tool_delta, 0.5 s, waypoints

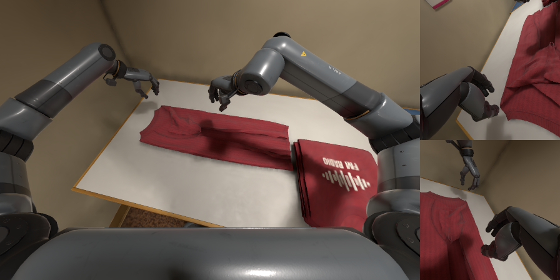R 31 345 406, -8 99 15, -50 -17 85, 31, tips 17 23 124, 26 70 124, 6 71 125, -15 71 121. L -276 410 551, 5 99 9, -83 9 -55, 30, tips 17 -23 123, 26 -70 124, 6 -71 124, -15 -70 121. Base. Head 0 55. Camera 535, 0 82 57, 100 0 0

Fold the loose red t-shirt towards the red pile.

R504501500499502500501t500500500i500500500m500501500r500500500 L504478561493507524501t500500500i500499500m500500500r500501500 B500500500
